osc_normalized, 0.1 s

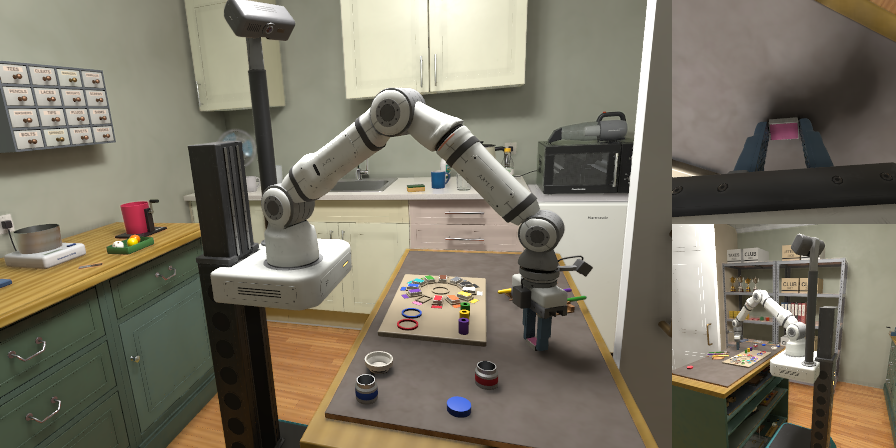R 665 -159 29, 0 0 -100, 49 -87 -1, 33. Base. Camera 586 -1019 486, -35 91 -24, 94 34 -7

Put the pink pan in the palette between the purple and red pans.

[0.000, 0.000, 0.000, 0.000, 0.000, 0.000, 0.51, 0.000, 0.000, 0.000]
